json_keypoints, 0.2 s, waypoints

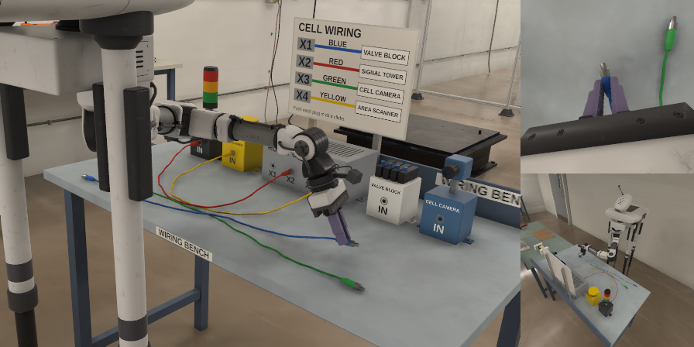R 602 -322 48, 5 -43 -90, -99 -13 0, 13. Base. Camera -467 -768 584, 80 50 -33, 55 -84 5
{"arm": {"points": [595.2, -269.7, 155.9, 617.7, -319.7, 47.9, 585.3, -323.8, 48.0]}, "base": [0.0, 0.0, 0.000]}

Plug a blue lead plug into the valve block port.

{"arm": {"points": [596.3, -269.9, 182.1, 620.4, -317.5, 74.2, 601.3, -323.1, 74.2]}, "base": [0.2, 0.2, 0.000]}
